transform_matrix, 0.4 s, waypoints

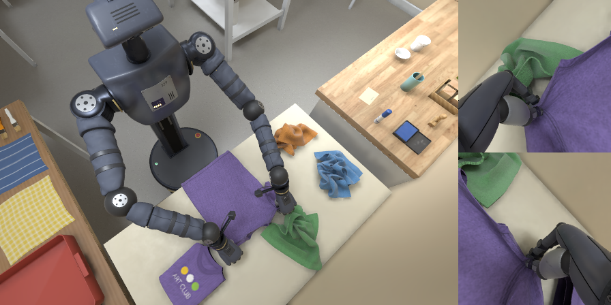R 724 -127 826, 0 0 -100, 99 17 0, 0, tips 16 40 125, 21 51 126, 7 50 127, -12 47 122, -28 49 109. L 724 143 824, -1 0 -100, -98 17 1, 0, tips 15 -40 125, 21 -50 125, 8 -51 127, -12 -47 121, -28 -49 109. Base. Camera 684 -140 1839, -29 26 -92, 63 78 2
right matrix: -0.169 0.986 0.003 0.724 0.986 0.169 0.000 -0.127 -0.001 0.003 -1.000 0.826; gripper: 0.000; thumb: 0.016 0.040 0.125; index: 0.021 0.051 0.126; middle: 0.007 0.050 0.127; ring: -0.012 0.047 0.122; little: -0.028 0.049 0.109
left matrix: -0.173 -0.985 -0.007 0.724 -0.985 0.173 -0.004 0.143 0.005 0.006 -1.000 0.824; gripper: 0.000; thumb: 0.015 -0.040 0.125; index: 0.021 -0.050 0.125; middle: 0.008 -0.051 0.127; ring: -0.012 -0.047 0.121; little: -0.028 -0.049 0.109
base: 0.000 0.000 0.000

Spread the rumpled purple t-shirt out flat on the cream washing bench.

right matrix: -0.169 0.986 0.006 0.727 0.986 0.169 -0.001 -0.127 -0.002 0.006 -1.000 0.823; thumb: 0.020 0.076 0.105; index: 0.019 0.027 0.115; middle: 0.005 0.038 0.120; little: -0.028 0.050 0.109
left matrix: -0.173 -0.985 -0.004 0.727 -0.985 0.173 -0.003 0.142 0.003 0.003 -1.000 0.822; thumb: 0.020 -0.078 0.104; index: 0.018 -0.028 0.115; middle: 0.005 -0.038 0.120
